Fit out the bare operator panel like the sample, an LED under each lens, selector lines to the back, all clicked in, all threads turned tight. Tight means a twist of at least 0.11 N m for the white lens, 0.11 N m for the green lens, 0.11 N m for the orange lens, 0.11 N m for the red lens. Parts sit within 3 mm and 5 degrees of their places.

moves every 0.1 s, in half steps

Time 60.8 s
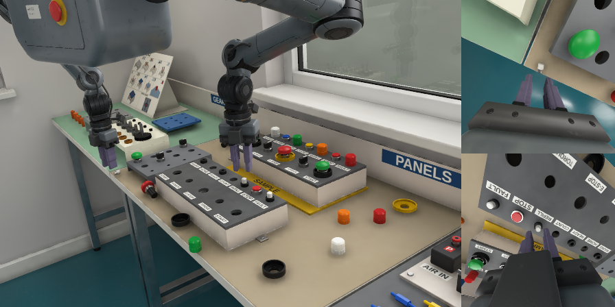C522 R496622524500600500405500530023e550523484 L385642599500600500575500434026e346508591

L506514500
L504522499
L501528499
L500528500
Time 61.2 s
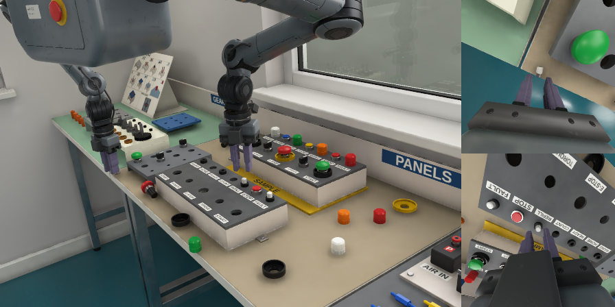C522 R496622524500600500405500530023e550523484 L386647599500600500575500434026e349511592

L500522500500500500474
L499516499
L499510501
L500504500
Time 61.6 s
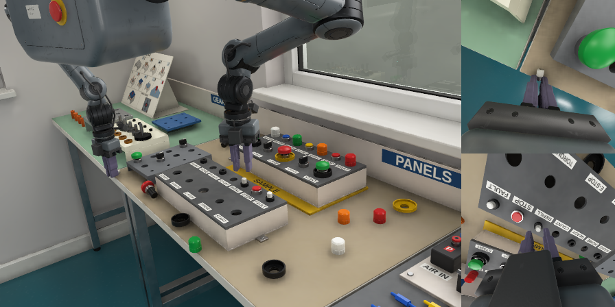C522 R496622524500600500405500530023e550523484 L385650599500600500575500434009e351513593

hold
hold
hold
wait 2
R496486504504504513504 L500476500
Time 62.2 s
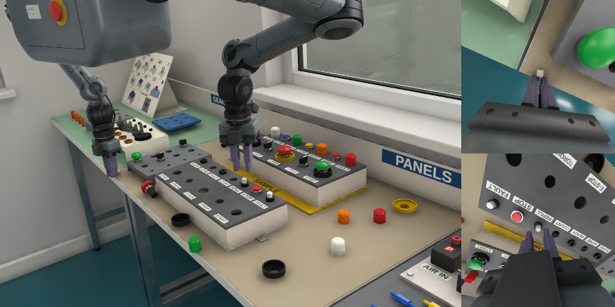C522 R496621524499600500405499530023e550523484 L385649598500600500575500434008e351513593

R493470510511508526500 L501450499499502499500
R494464511515508530500 L514428492496514493500
R493464510515506530500 L530416482493526487500
R491464514515506530500 L547420471492532483500
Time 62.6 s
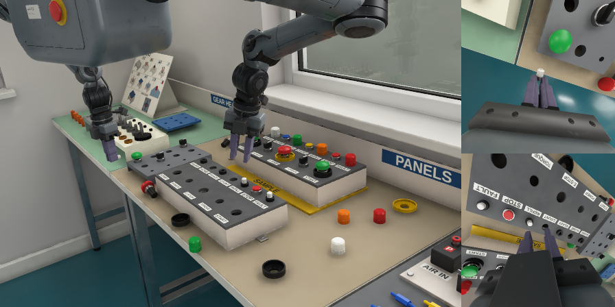C522 R495614527477597511409475534027e558521471 L390633596507600497566493425008e342504589

R493462515515508530500 L565430460493534481500
R494462514513508531500 L577444454495534480500
R494462514513506531500 L582454450495532480500
R494464517513506531500 L586462448496532479500
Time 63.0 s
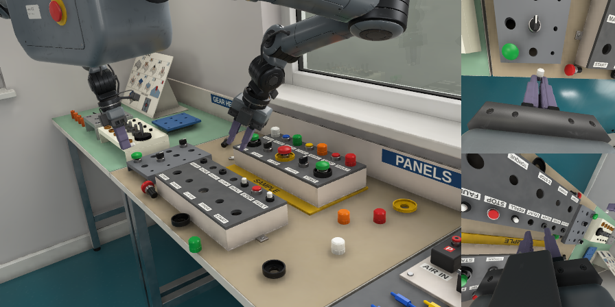C522 R493605530456587523420451535027e562521457 L407621586520598490543482412008e339501587

R495464518511508531500e510498455 L587468447498532477500
R494466520511508531500e505502465 L589474445499530479500
R490470524512506530500e501508472 L589476445501530477500
R483492522509504521500 L589478445501532477500
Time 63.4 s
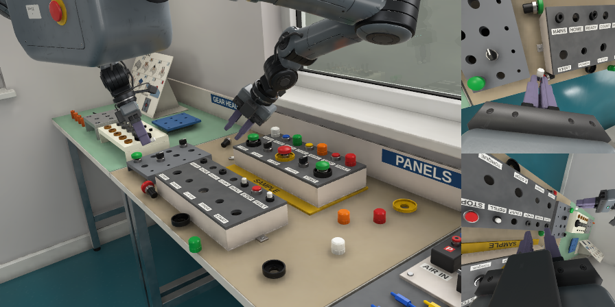C522 R491599535440573532435432534027e564522449 L426615573532593483517477404008e344503590

R477512516504502513500 L588482444501530477500e540514528
R483514511 L589484445502530476500
L590486447503530475500
L590490444506528475500
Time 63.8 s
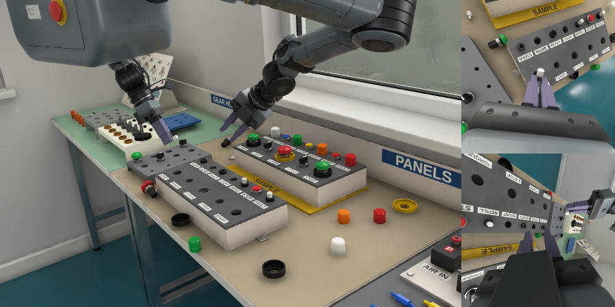C522 R488601536437571533438429533027e562525450 L444612563543588477493478403008e354508596

L590490444506526475500
L589492443506526475500
L589494445508528473500e568534516
L589496445509526472500e569536511
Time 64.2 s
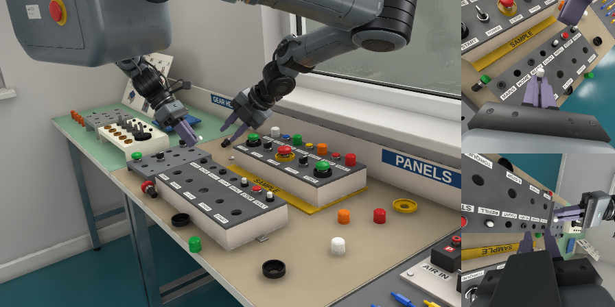C522 R488601536437571533438429533027e562525450 L464611550553580472470487406008e368516600

L587496447509524472500e566538506
L572500454509520478500
L554500467506514483500
L529500484504508490500
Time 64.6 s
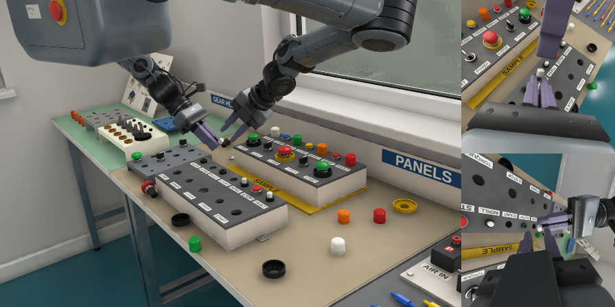C522 R488601536437571533438429533027e562525450 L481610540562571467454500411008e381524601

L509500495
hold
hold
R493508501501500499500
